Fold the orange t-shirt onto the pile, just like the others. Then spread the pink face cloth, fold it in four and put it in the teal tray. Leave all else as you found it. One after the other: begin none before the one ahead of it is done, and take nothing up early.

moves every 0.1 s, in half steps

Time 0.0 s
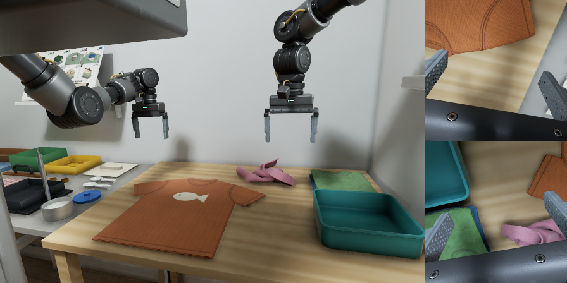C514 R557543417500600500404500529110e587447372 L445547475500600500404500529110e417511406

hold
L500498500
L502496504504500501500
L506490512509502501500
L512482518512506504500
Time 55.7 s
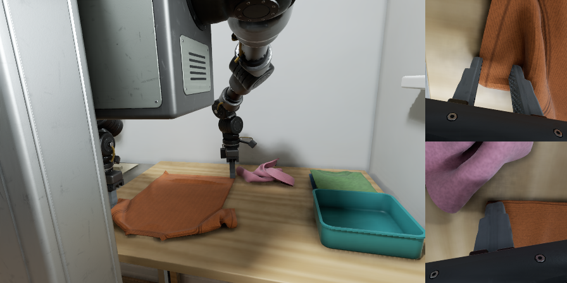C514 R521594482501600500497500400000e533490431 L416595428500600501594500465033e374498464

L500504500
L500504500
L500506500
hold
L500504500
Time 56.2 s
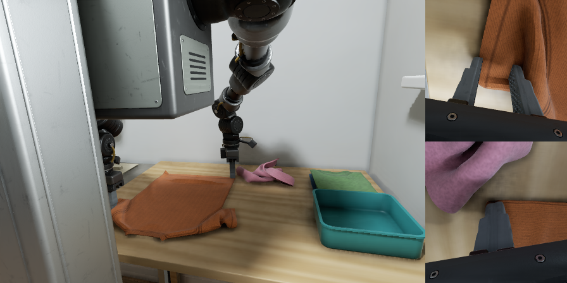C514 R521594482501600500497500400000e533490431 L416595428500600501594500465033e374498464

hold
L500504500500500500493
hold
R500500500
hold
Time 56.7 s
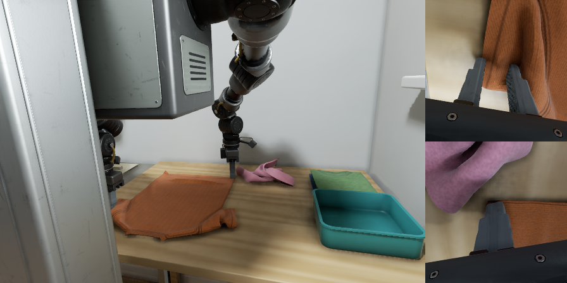C514 R521594482501600500497500400000e533490431 L416595428500600501593500465027e374498464

L500504500500500500496
hold
L498504499500500500494
hold
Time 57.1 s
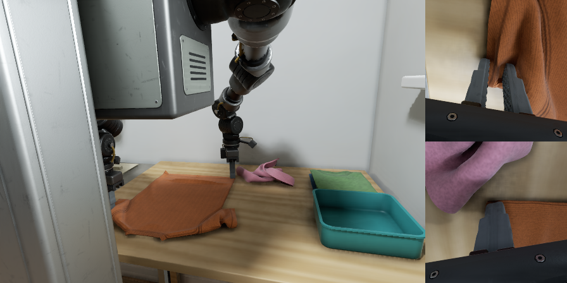C514 R521594482501600500497500400000e533490431 L416595428500600501593500465017e374498464

L500504500498500499496
hold
L500504500500498500495
hold
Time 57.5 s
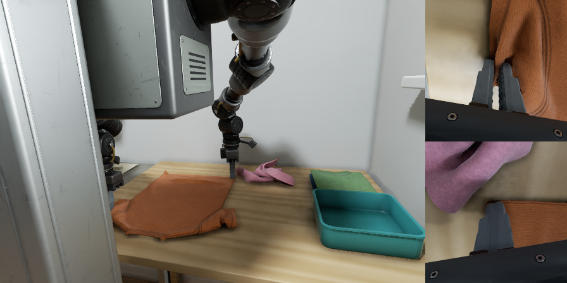C514 R521594482501600500497500400000e533490431 L416595428500600500594500465008e373498464

L501504498500500500497
hold
hold
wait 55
L496494499
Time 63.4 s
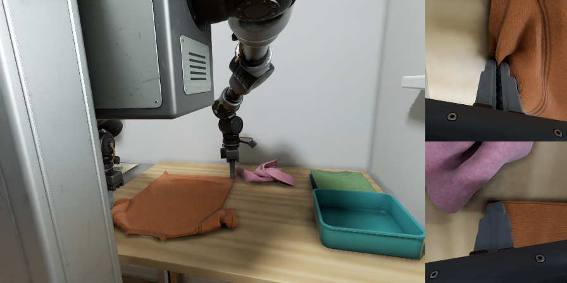C514 R521594482501600500497500400000e533490431 L416595428500600500594500465003e374498464

L490486500
L490480500
L492478501
L494476501
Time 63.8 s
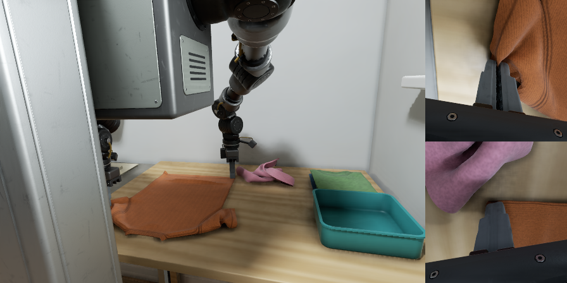C514 R521594482501600500497500400000e533490431 L414591428500600500594500465003e372495465

L496476499499500502500
L496476499
L497476500
L498476499
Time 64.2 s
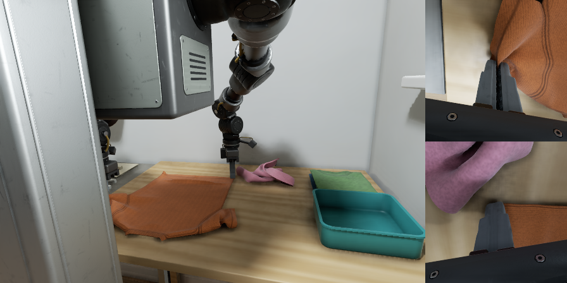C514 R521594482501600500497500400000e533490431 L414586428500600500594500465003e372491466

L500474500500498500500
L506474499500496500500
L510472497500496500500
L515470496499494502500
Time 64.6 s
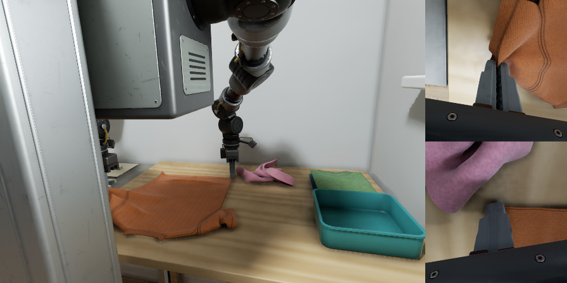C514 R521594482501600500497500400000e533490431 L415580428500600500594500467003e375487468

L519472494499494502500
L522474493500496500500
L525474493500496500500
L525476493500494500500
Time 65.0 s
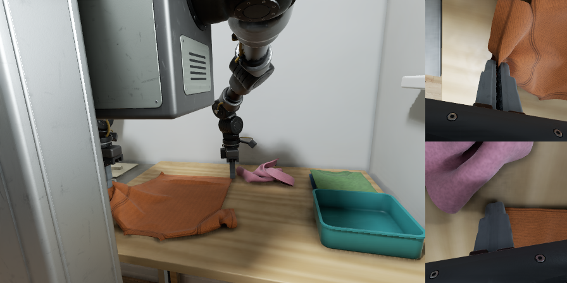C514 R521594482501600500497500400000e533490431 L419574427500600500596500471003e384482471

L526478491500492500500
L526478491500492503500e563474508
L527480492502490504500
L531482490502490504500
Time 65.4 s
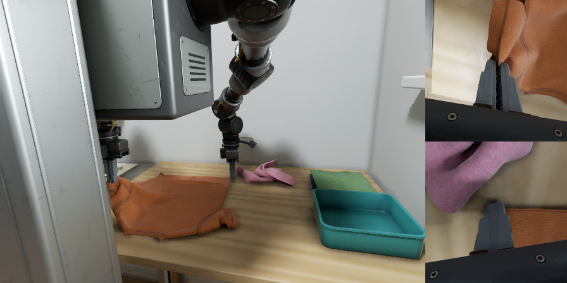C514 R521594482501600500497500400000e533490431 L425569425498600500597502477003e397477472

L534482490500490503500
L534484490500490503500
L534488490500490503500e569468493
L535492488502490504500e577464491
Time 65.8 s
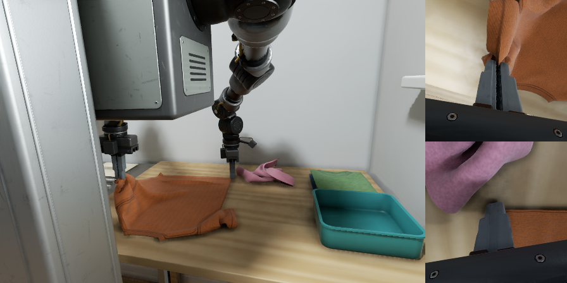C514 R521594482501600500497500400000e533490431 L432566423496600501599504485003e411472472

L535496488502490504500e571474487
L535500488501490506500
L534502490503490507500
L534502490503490507500
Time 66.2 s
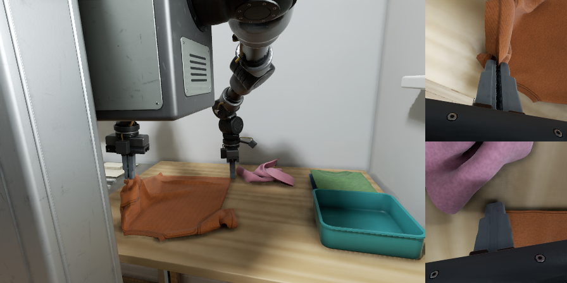C514 R521594482501600500497500400000e533490431 L440566420492600502599508493003e426468468

L534504490504490505500
L535504488504488505500
L534506487503490507500
L531508490503490507500
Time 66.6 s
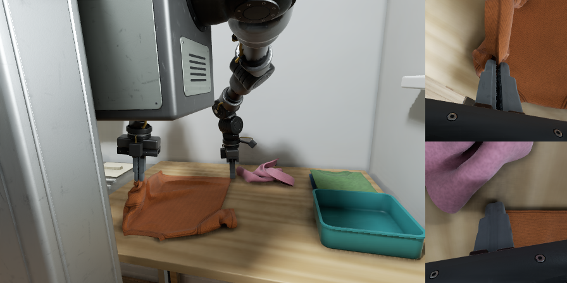C514 R521594482501600500497500400000e533490431 L448567418487599504599513501003e437469464

L530508492504490505500
L529510491504492505500
L529514491504492505500
L529516491504492505500
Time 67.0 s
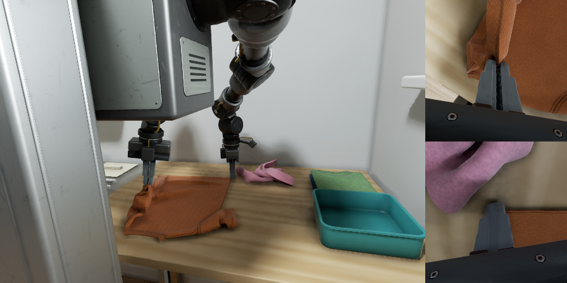C514 R521594482501600500497500400000e533490431 L454569416482598505598518508003e445471459

L526518491504492505500
L525520493504492505500
L522522493504492505500
L520522492504492505500
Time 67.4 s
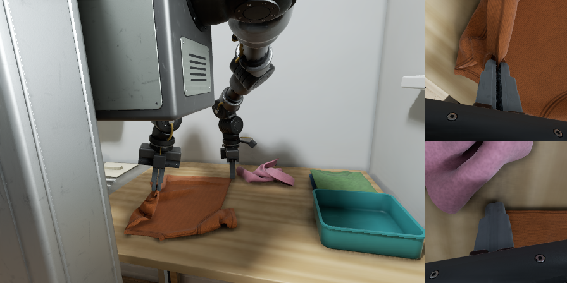C514 R521594482501600500497500400000e533490431 L460574414477597507597521515003e451475454

L519522494504492505500
L516520494502494504500
L515520496502494504500
L513520495505496503500
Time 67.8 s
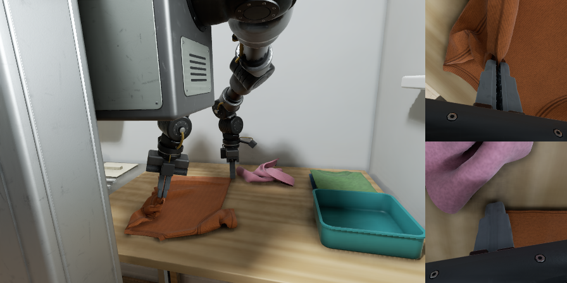C514 R521594482501600500497500400000e533490431 L464578413473596507595525520003e455479450

L512522496505496503500
L512520496502496504500
L510520497502496504500
L507522497502496504500
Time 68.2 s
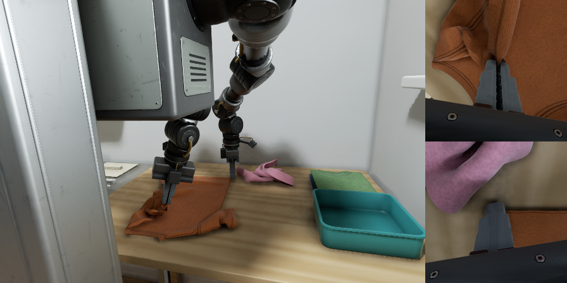C514 R521594482501600500497500400000e533490431 L466583412470595509593527524003e459483446

L507522497503496502500
L508520496503496502500
L507516497503496502500e504522488
L503510500e496520495
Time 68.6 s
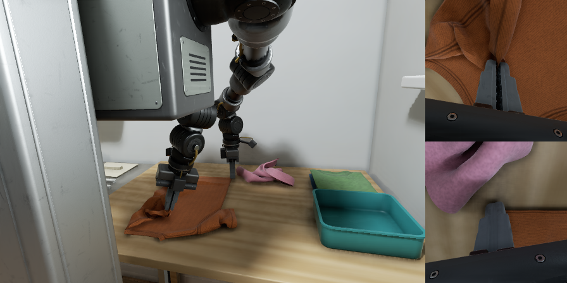C514 R521594482501600500497500400000e533490431 L468588412468594510592529527003e460487443

L500504500
hold
L500500500500500500500
hold
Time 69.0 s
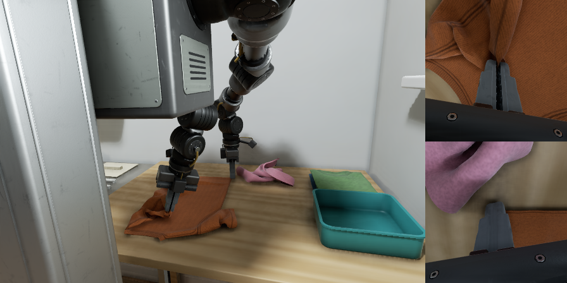C514 R521594482501600500497500400000e533490431 L468588412467594510592529528003e460489443

R500498500
R500486497500498500500 L500502500
R498474496500498500510 L502506501498500499500
R501466496500496500506 L502508501498500496500
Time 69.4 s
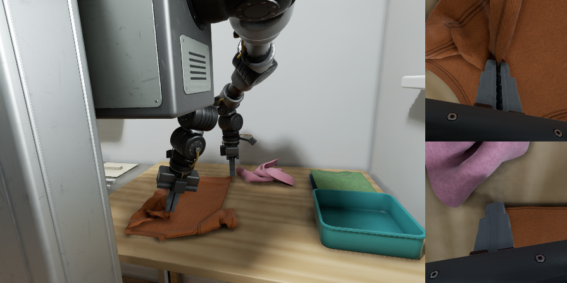C514 R521591481501600500498500400000e535487432 L468589412468594509592528527003e460489443

R500464493497496500507e524476500 L500508503499498494500
R499462492497496500500 L500508503499498494500
R498464489499496502506 L500510503498500496500
R501462488500494500500 L502510501498500496500
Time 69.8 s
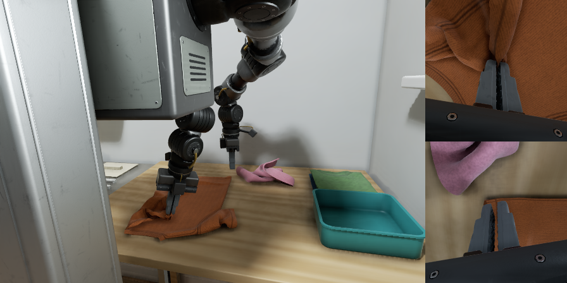C514 R521583480500600500502500400006e541481432 L468591413471596508593526528003e457490445

R502466484500490500504 L502510501499500494500
R507466480500486500500 L500508503499500494500
R513466475500484500500 L500506503498500496506
R516466470499482502500 L502504501499500494500
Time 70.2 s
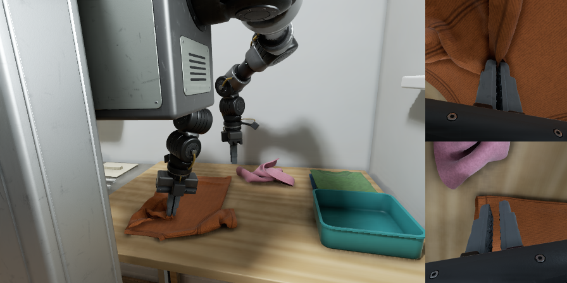C514 R523575475500600500513500401010e549474431 L469593413475597507594522527007e455491446

R521464463499482502506 L503502500499500494509
R526466457498482499500 L503500500497500493500
R530466455498482499503 L504500501499500492504
R531468453499480502500 L504500501499500492500
